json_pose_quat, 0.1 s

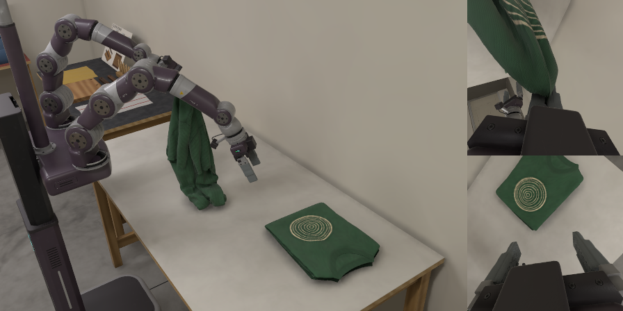R 495 -564 317, 29 -25 -92, -65 -76 0, 94. L 480 -177 486, 57 -51 -64, 80 17 57, 8. Base. Camera -229 -1668 1137, 44 75 -50, 84 -54 -6
{"right": {"position": [0.495, -0.564, 0.317], "rotation": [0.066, 0.921, -0.338, 0.184], "gripper": 0.094}, "left": {"position": [0.480, -0.177, 0.486], "rotation": [0.422, 0.642, 0.640, 0.023], "gripper": 0.008}, "base": [0.000, 0.000, 0.000]}

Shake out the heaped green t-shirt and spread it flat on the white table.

{"left": {"position": [0.479, -0.149, 0.455], "rotation": [0.391, 0.650, 0.650, 0.039], "gripper": 0.004}}
